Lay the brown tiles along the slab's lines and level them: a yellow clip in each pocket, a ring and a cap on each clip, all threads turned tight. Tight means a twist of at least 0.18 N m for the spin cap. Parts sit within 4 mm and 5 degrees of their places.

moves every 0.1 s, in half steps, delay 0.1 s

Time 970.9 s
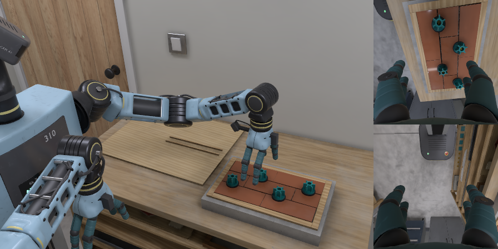C532 R440658395500600500547500588112t519434631i519566631m481566631r481434631e416613323 L539667461501600500558499581112t519566631i519434631m481434631r481566631e482642501

L435468508e483470553
L465478505
hold
hold
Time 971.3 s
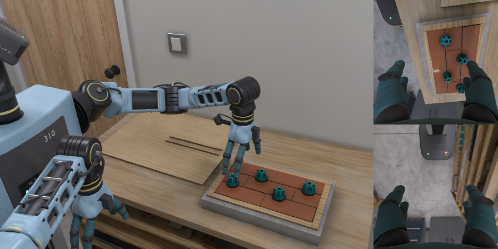C532 R440658395500600500547500588112t519434631i519566631m481566631r481434631e415613323 L529663462500600500559500581112t519566631i519434631m481434631r481566631e479637512

hold
hold
hold
hold
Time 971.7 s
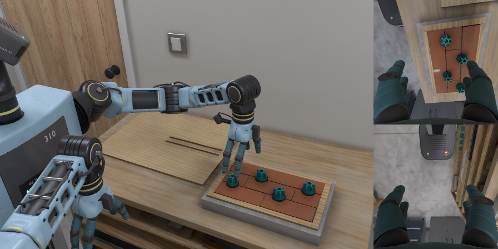C532 R440658395500600500547500588112t519434631i519566631m481566631r481434631e416613323 L529663462500600500558501581112t519566631i519434631m481434631r481566631e479637512

hold
hold
hold
hold
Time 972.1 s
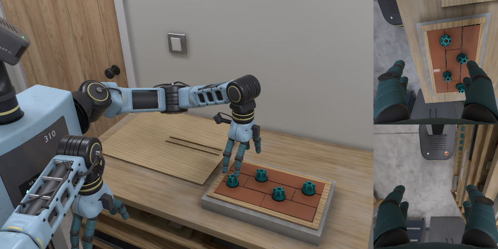C532 R440658395500600500547500588112t519434631i519566631m481566631r481434631e416613323 L529662462500600499558501581112t519566631i519434631m481434631r481566631e479637512

hold
hold
hold
hold
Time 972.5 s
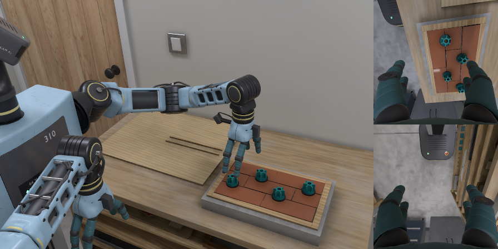C532 R440658395500600500547500588112t519434631i519566631m481566631r481434631e416613323 L529662462500600499558501581112t519566631i519434631m481434631r481566631e479637512

done
